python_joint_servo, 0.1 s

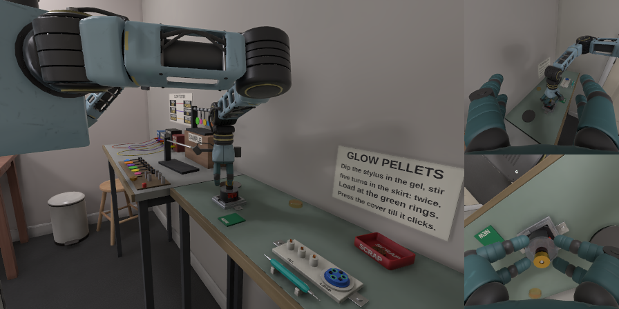R joints 92 44 -110 105 -94 72 -163, 453 -166 56, 0 0 -100, 72 70 0, 30, tips 19 -23 109, 19 23 109, -19 23 109, -19 -23 109. L joints 27 37 -2 124 -76 67 -121, 443 93 381, 25 -96 -13, -97 -25 -4, 112, tips 19 66 131, 19 -66 131, -19 -66 131, -19 66 131. Torso joints 736. Base. Camera -57 -646 316, 73 64 -22, 66 -75 2
right.servo_j([1.607, 0.760, -1.912, 1.830, -1.636, 1.258, -2.837])
right.gripper.move(0.030)
right.move_thumb(0.019, -0.023, 0.109)
right.move_index(0.019, 0.023, 0.109)
right.move_middle(-0.019, 0.023, 0.109)
right.move_ring(-0.019, -0.023, 0.109)
left.servo_j([0.465, 0.645, -0.039, 2.160, -1.331, 1.170, -2.116])
left.gripper.move(0.112)
left.move_thumb(0.019, 0.066, 0.131)
left.move_index(0.019, -0.066, 0.131)
left.move_middle(-0.019, -0.066, 0.131)
left.move_ring(-0.019, 0.066, 0.131)
torso.move(0.736)
base.move(0.000, 0.000, 0.000)

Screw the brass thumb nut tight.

right.servo_j([1.606, 0.760, -1.912, 1.830, -1.636, 1.258, -2.829])
right.gripper.move(0.028)
right.move_thumb(0.019, -0.020, 0.109)
right.move_index(0.019, 0.021, 0.109)
right.move_middle(-0.019, 0.021, 0.109)
right.move_ring(-0.019, -0.021, 0.109)
